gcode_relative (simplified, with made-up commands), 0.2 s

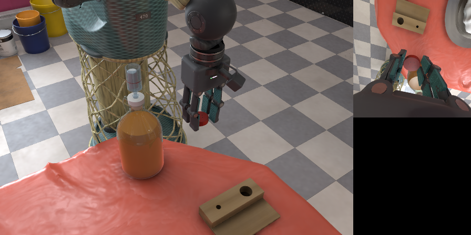R 803 -151 273, -5 0 -100, 2 -100 0, 39. Base. Camera 1236 -464 723, -65 38 -65, 50 86 0

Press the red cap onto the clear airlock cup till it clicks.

G91 G1 X-30.6 Y-19.9 Z30.8 A-0.1 B-1.0 C0.0 S27.3
